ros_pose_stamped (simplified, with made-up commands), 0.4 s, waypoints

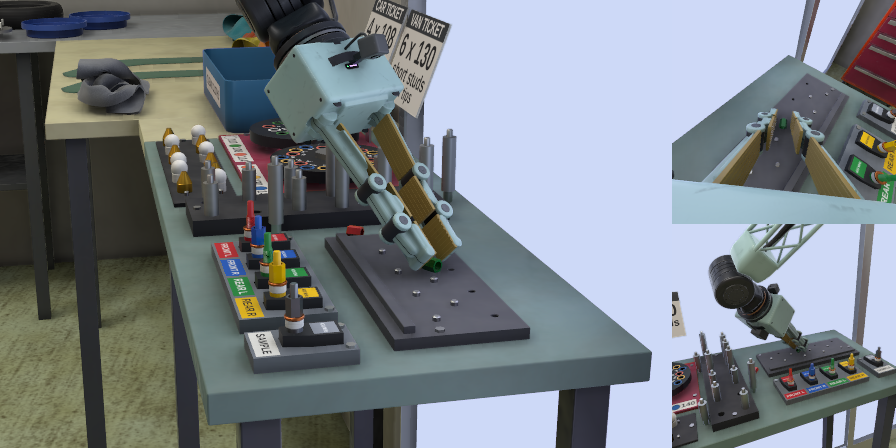R 671 -564 844, -61 -36 -71, -51 86 0, 29. Camera -410 -229 1208, 93 -20 -29, -21 -98 0
pose: {position: {x: 0.6707, y: -0.5635, z: 0.8440}, orientation: {x: 0.244, y: -0.891, z: 0.102, w: 0.370}}
gripper: {position: 0.0287}

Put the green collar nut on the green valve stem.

pose: {position: {x: 0.6704, y: -0.5629, z: 0.8409}, orientation: {x: 0.246, y: -0.891, z: 0.103, w: 0.367}}
